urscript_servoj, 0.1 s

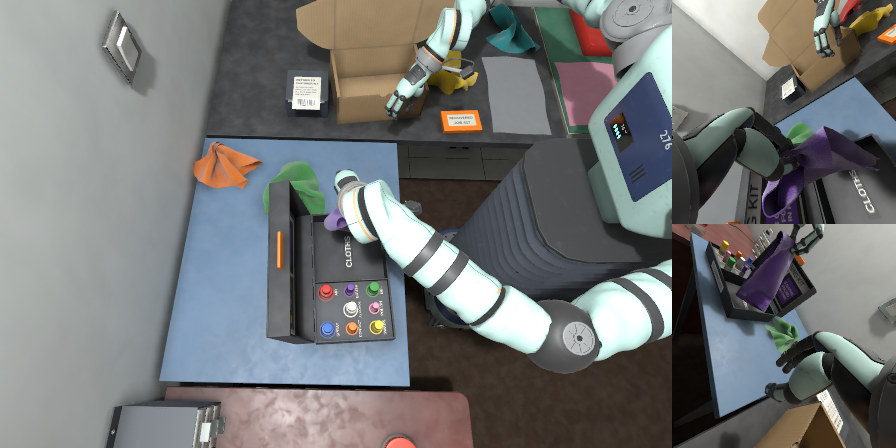R joints 49 77 -50 122 77 -55 43, 469 -214 162, 7 5 -100, 82 57 8, 26, tips 13 20 104, 17 59 105, 3 58 105. L joints 84 41 -60 66 123 -73 -12, 610 67 241, 1 -4 -100, -35 94 -5, 0, tips 12 -23 103, 17 -35 103, 3 -35 103. Torso joints 267. Base. Camera 647 379 870, -2 -39 -92, -100 1 2
servoj([0.8597, 1.3393, -0.8712, 2.1301, 1.3354, -0.9581, 0.7491]) # right
rq_move(172) # right
set_thumb([0.013, 0.020, 0.104]) # right
set_index([0.017, 0.059, 0.105]) # right
set_middle([0.003, 0.058, 0.105]) # right
servoj([1.4595, 0.7121, -1.0499, 1.1474, 2.1529, -1.2801, -0.2168]) # left
rq_move(255) # left
set_thumb([0.012, -0.023, 0.103]) # left
set_index([0.017, -0.035, 0.103]) # left
set_middle([0.003, -0.035, 0.103]) # left
set_torso([0.267])
set_base([0.000, 0.000, 0.0000])

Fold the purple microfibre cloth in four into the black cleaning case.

set_index([0.017, 0.059, 0.106]) # right
set_middle([0.003, 0.059, 0.106]) # right
servoj([1.4463, 0.7326, -1.0653, 1.1671, 2.0988, -1.2279, -0.1590]) # left
set_thumb([0.015, -0.044, 0.096]) # left
set_index([0.015, -0.024, 0.096]) # left
set_middle([0.004, -0.030, 0.101]) # left
set_base([0.000, 0.000, -0.0001])
